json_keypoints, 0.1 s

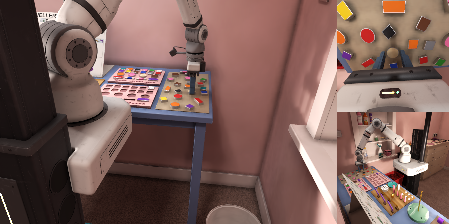R 528 -257 807, -1 0 -100, 100 7 -1, 43. Base. Camera -483 -346 1229, 87 16 -47, 20 -98 2
{"arm": {"points": [529.0, -256.8, 927.2, 496.8, -258.8, 807.4, 559.7, -254.2, 807.0]}, "base": [0.0, 0.0, 0.000]}

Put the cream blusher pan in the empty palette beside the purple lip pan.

{"arm": {"points": [529.3, -256.8, 922.0, 496.9, -258.8, 802.2, 559.9, -254.2, 801.7]}}
